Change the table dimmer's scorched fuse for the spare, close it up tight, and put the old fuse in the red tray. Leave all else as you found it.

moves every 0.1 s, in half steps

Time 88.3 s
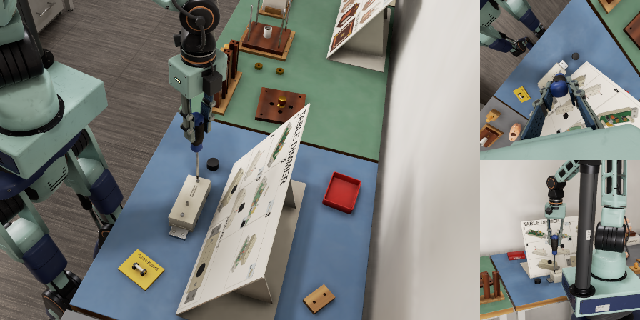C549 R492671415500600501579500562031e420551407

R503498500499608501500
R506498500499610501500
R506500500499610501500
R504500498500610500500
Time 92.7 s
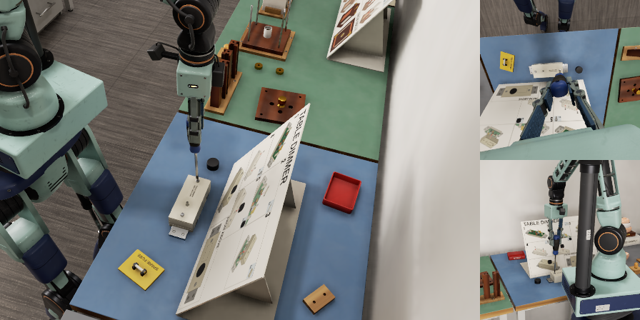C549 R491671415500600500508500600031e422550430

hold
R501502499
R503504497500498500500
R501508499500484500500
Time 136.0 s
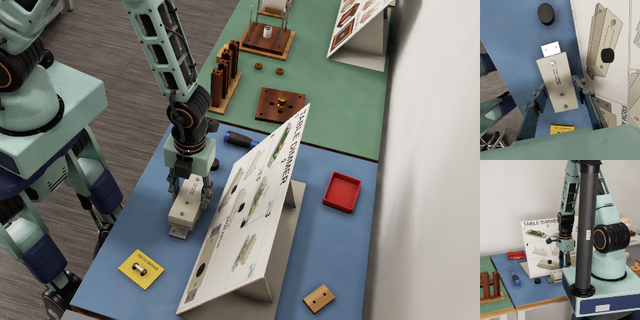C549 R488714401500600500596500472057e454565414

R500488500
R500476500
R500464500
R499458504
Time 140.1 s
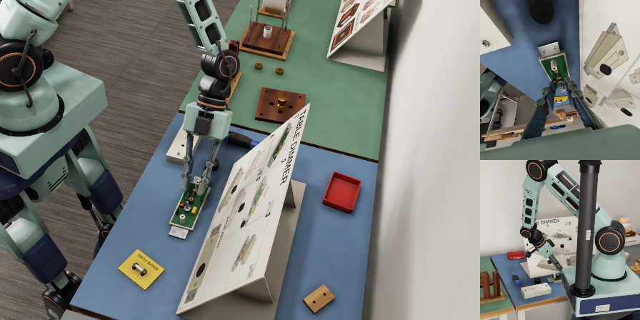C549 R491710407484582445596500472025e458578460

hold
hold
R499512501
R497524500
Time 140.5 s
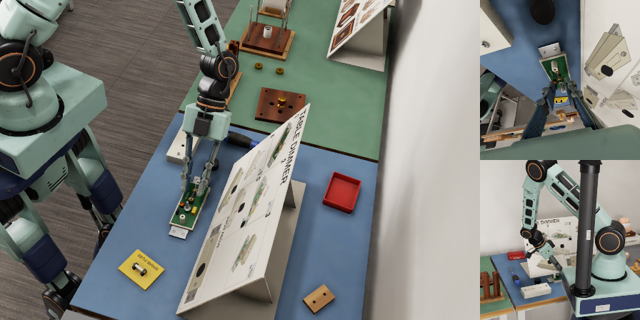C549 R490711407484582445596500472025e458578460

R497526500
R500520500
R500510500
hold
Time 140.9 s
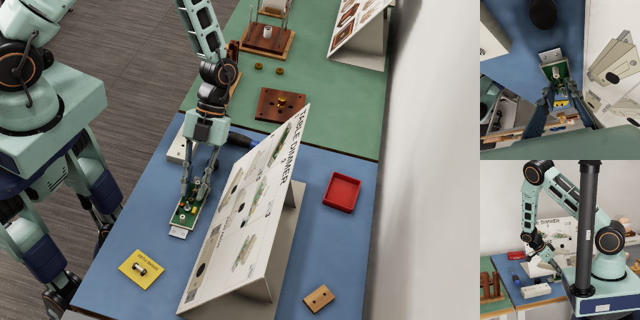C549 R490715407484582445596500472025e461581461

R500500500
R500500500500502500475
hold
hold
hold
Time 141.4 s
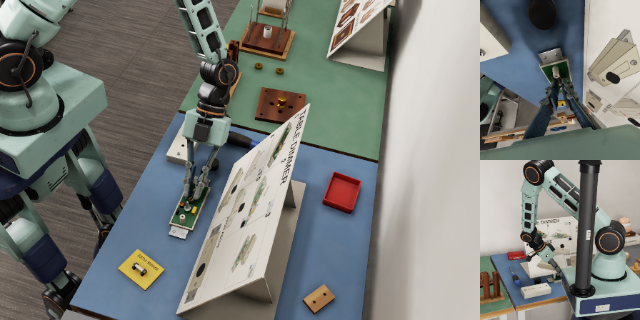C549 R490715407483582445596500471006e461581461

hold
hold
hold
hold
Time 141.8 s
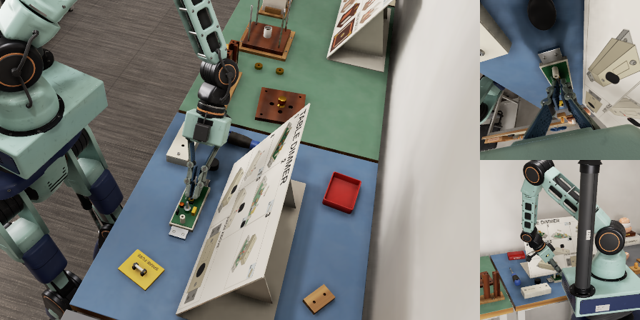C549 R490715407483582445596500471005e461581461

R500490500
R500478500
R500464500
R503452497500498500500
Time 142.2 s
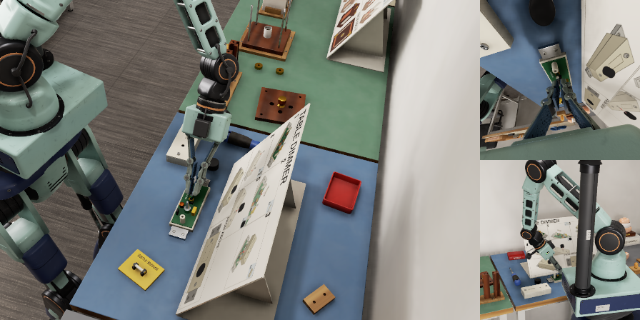C549 R490712407483582445596500471005e458578459

R520442478499494501500e476466478
R541434459500492503500e486470468
R553424451500488506500e485468457
R553410454500486506500e478464456
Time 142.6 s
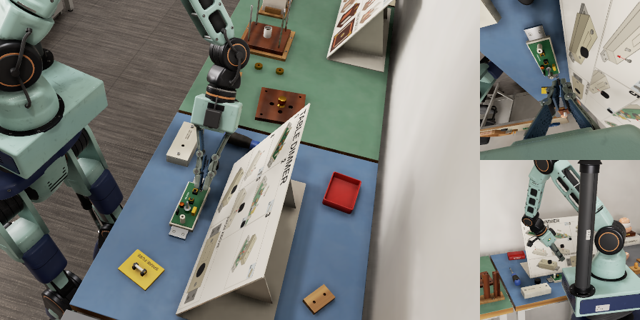C549 R498696400485582445597503478005e454570452

R545398468500484506500e464460462
R540390483500482506500
R535388494499480504500
R536386503499480504500
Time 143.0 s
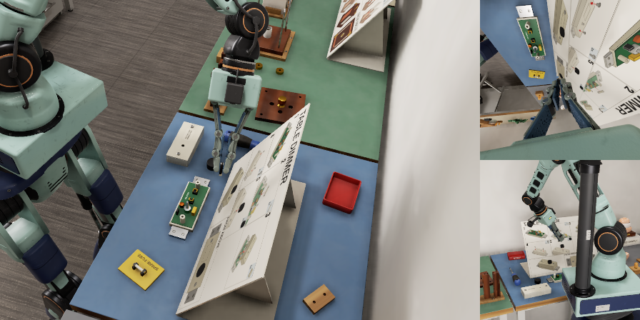C549 R506672395490582444599506491005e445561444

R536384514500480506500
R539386522500480506500
R544392529499478504500
R548400536500478503500
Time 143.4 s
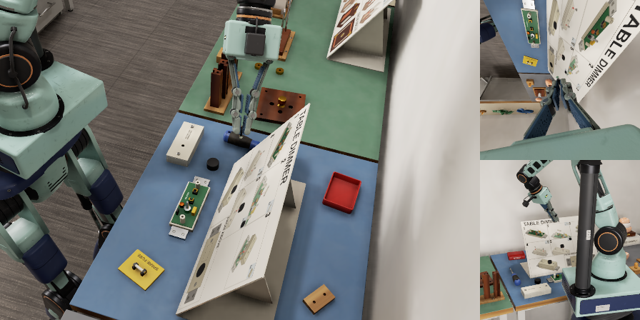C549 R515647399496582443599509507005e437556439

R564410545500476503500
R577426549501474501500e521512519
R591458551501474499500
R601486552500474497500
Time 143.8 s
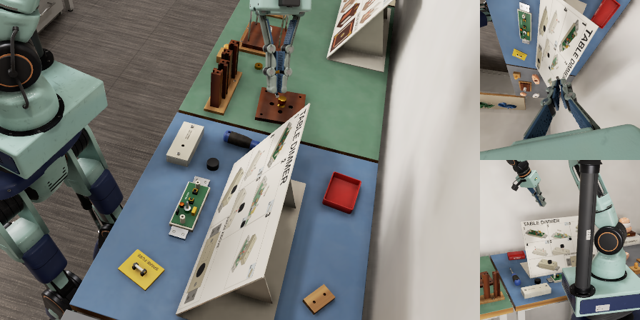C549 R531631409506583445596510525005e441558442

R604520546501476496500
R601546538503478494500
R591566531503480494500
R583582525501484493500
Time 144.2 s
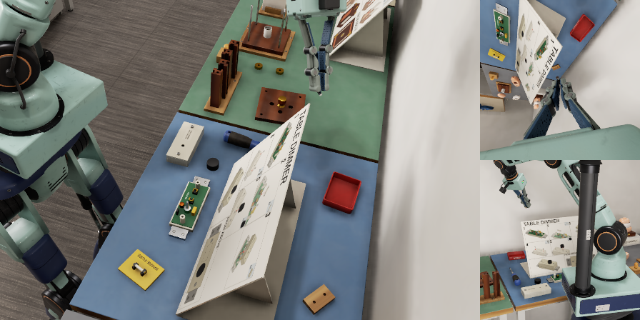C549 R552638417516583447591508540005e454568446

R577594519501486493500
R571604514503486494500
R561610507503488494500
R552616502503490494500
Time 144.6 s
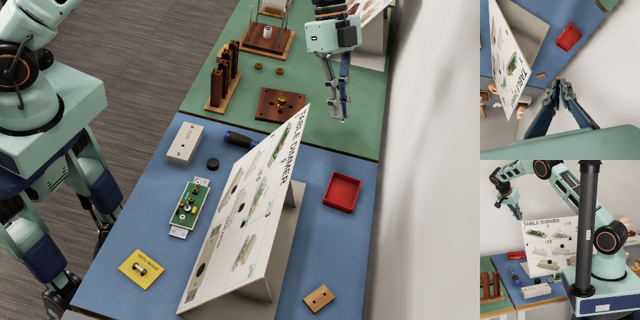C549 R567659419523583449588505548005e466580447

R545618501501492496500e542560514
R544618499501494496500
R538620497501494496500
R529622492501494496500
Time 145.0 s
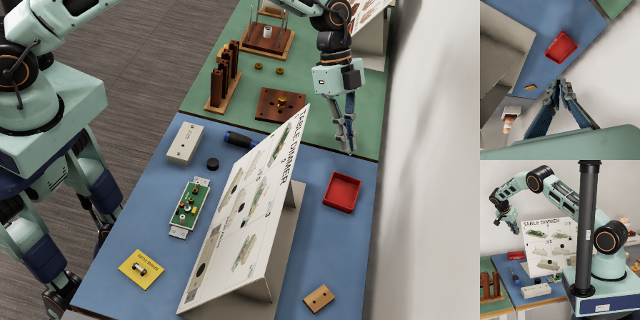C549 R577684418527582450586503552005e476594449

R525622490501494496500
R524616492501496496500
R520594493501496496500
R513566495
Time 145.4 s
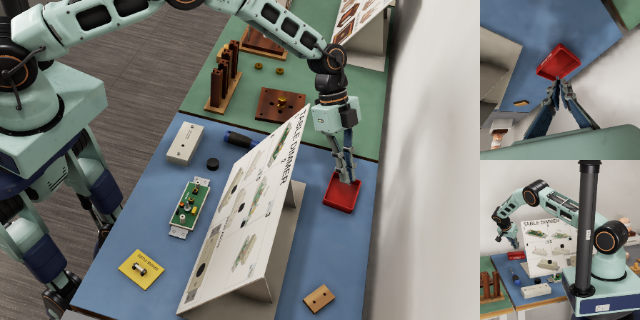C549 R582708416530582451584501554005e483609449

R506534497
R500514500
hold
hold
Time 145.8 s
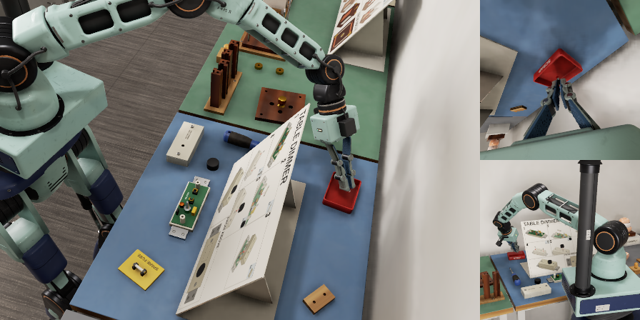C549 R583712416531582452584500555005e484612448

hold
R499518501
R494532503
R496534502
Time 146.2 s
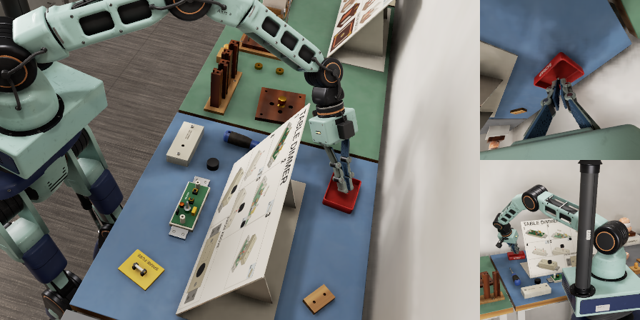C549 R582715416531582452584500555005e484614449

R499524501500500500510
R501514501501500499509
hold
hold
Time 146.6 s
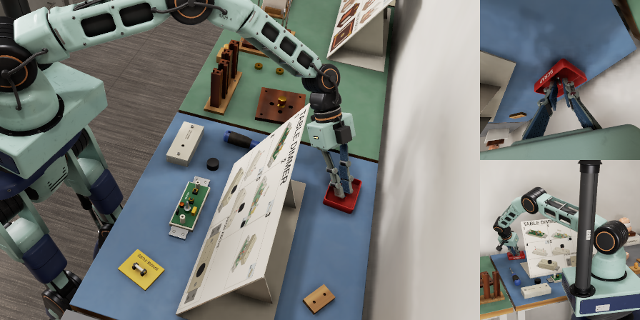C549 R582719416532582452584500555015e485616449

hold
hold
R497476500
R497446500501500501510
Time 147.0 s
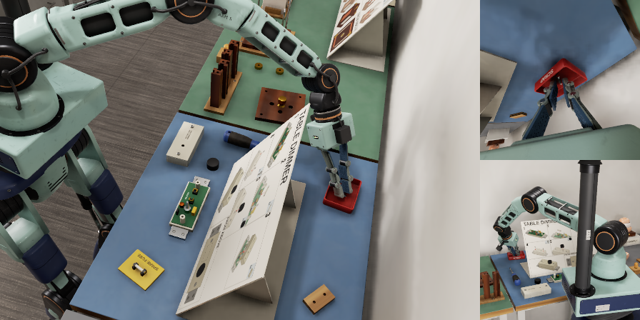C549 R582717416531582452584500555015e484614449

R499412499503506500500
R497392494504512498500e481442494
R494382495506516497500
R493378493506516497500
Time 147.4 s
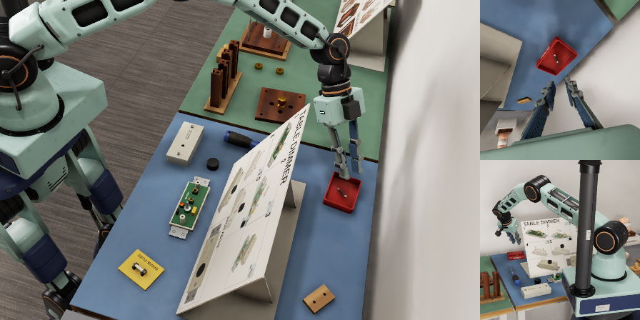C549 R581695416529583452587497548025e480601448

R488384489507518498500
R484394485507522498500
R479394481508526497500
R474390479510530495500
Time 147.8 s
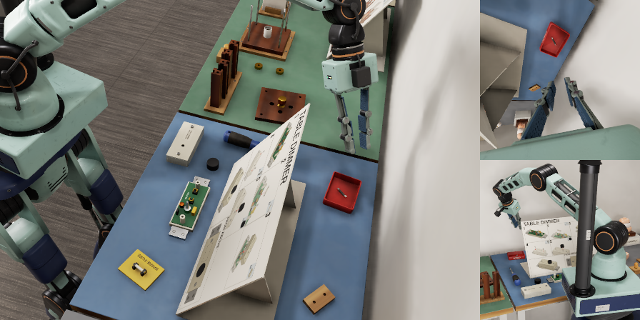C549 R577671413524585453594492534025e475590443

R463394469513536495500
R451402458514542494500
R438414452514548494500
R427426447517554494500
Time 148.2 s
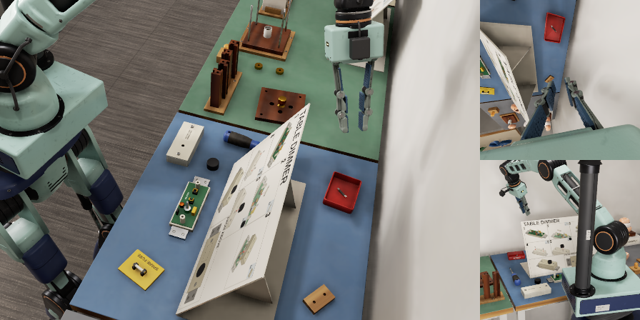C549 R567649405515589456599485503025e469580438

R415446442518558495500e463454475
R405464438520562496500e459454476
R398484439520562496500e458458472
R394500438518564498500e456460471
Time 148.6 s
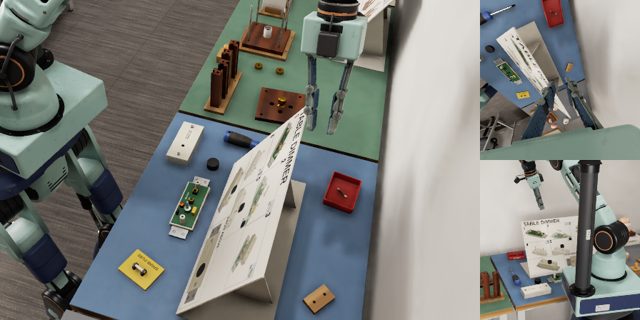C549 R546640392502594466589483457025e459569432

R394516444518562501500
R396528448517560502500
R395540452517558505500
R395546455517556505500
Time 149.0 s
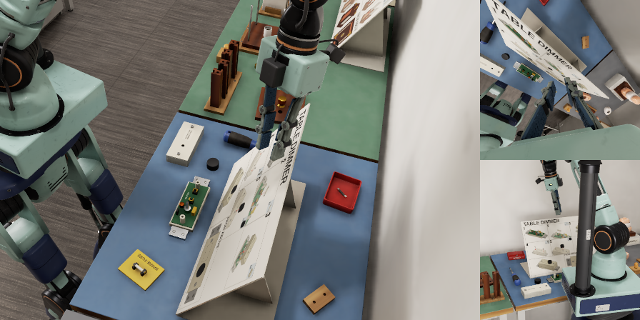C549 R523646381490598482560491420025e450562426

R399554459515552508500
R399560462515552511500
R402566465516550512500
R408568467516548512500
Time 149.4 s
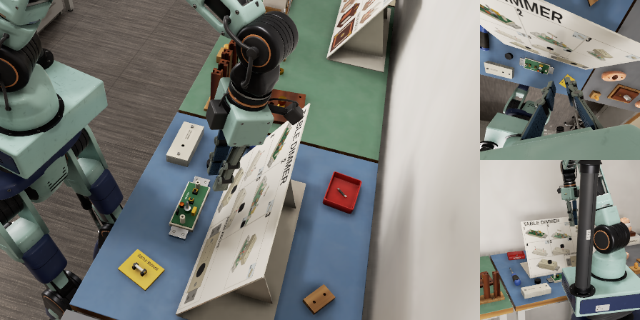C549 R501659372480598500525505403025e447560420

R407574469515548513500e523518472
R411576470513546515500
R417582473514544518500
R422586472515542519500
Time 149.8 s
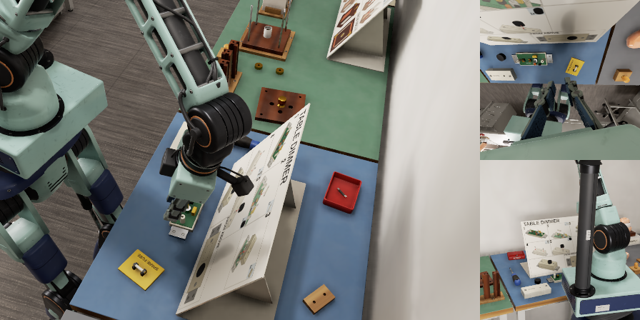C549 R481676366473594519488517402025e454565412

R427594474514540521500
R437598475512540522500
R451602477514538523500
R465600476514534521500e553600427
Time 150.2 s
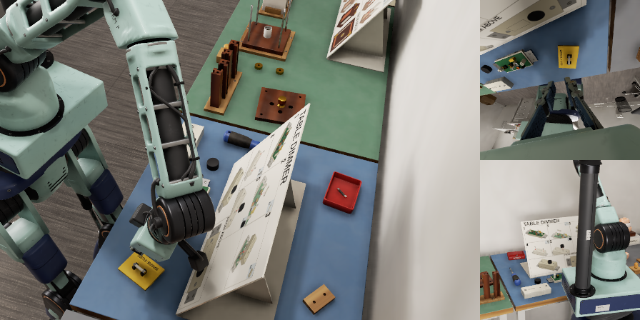C549 R468698361466586539456523413025e466582396

R478584483509526517500
R490558488506518511500
R496530496
R499510499499502501500
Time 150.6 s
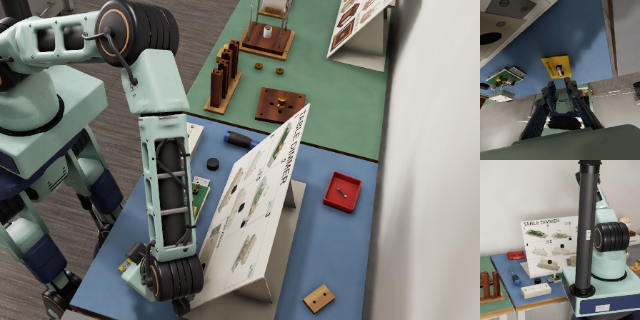C549 R464711358465579550442523422025e472597386

hold
hold
hold
hold
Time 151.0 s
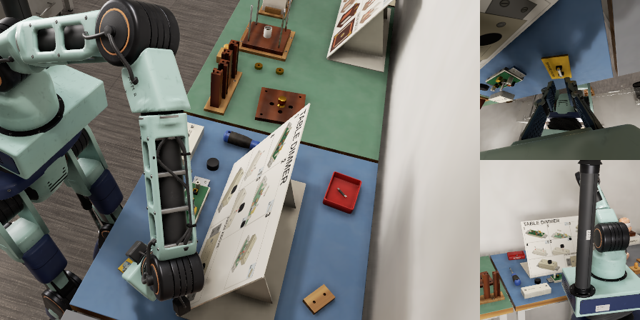C549 R464711358465580549442522422025e472596386

hold
R500514497500500500492
R501528496
R503530497
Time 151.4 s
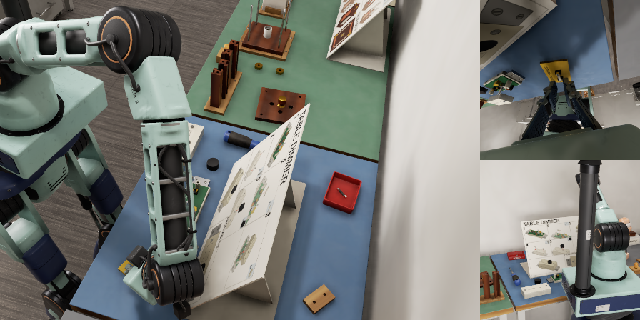C549 R465715357465580549442522422017e473599385

R501522499
R499512501
R500504500
hold
R500500500500500500483
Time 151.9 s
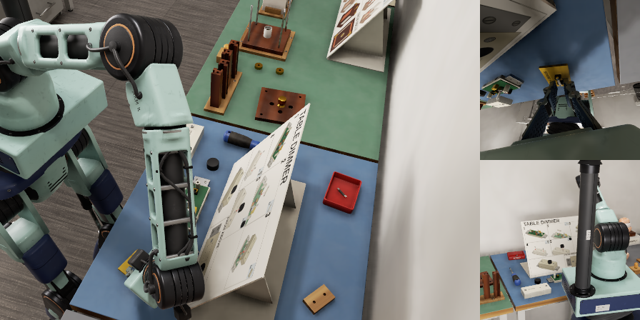C549 R465718357465580549442522422017e473601384

hold
hold
hold
hold
